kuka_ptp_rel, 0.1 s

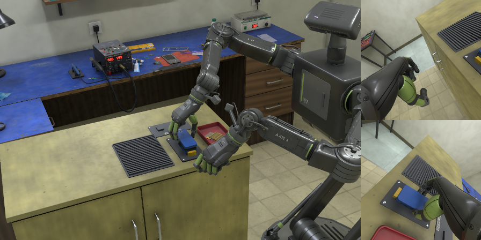R joints 117 31 -117 97 -105 59 -107, 571 -117 48, 0 0 -100, 100 0 0, 43, tips 15 17 124, 24 75 126, 6 75 125, -10 43 56, -22 41 51. L joints 84 39 -71 96 63 -74 59, 581 126 58, -1 -22 -98, -100 1 0, 29, tips 16 -16 107, 16 -77 108, 6 -44 74, -10 -40 66, -21 -39 59. Torso joints 356. Base. Camera 1102 1204 918, -32 -81 -49, -92 39 -5

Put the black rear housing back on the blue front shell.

R: PTP_REL {A1 0.07, A2 -0.19, A3 -0.04, A4 0.02, A5 -0.15, A6 0.35, A7 0.70}
R: GRIP(28.3)
L: GRIP(29.4)
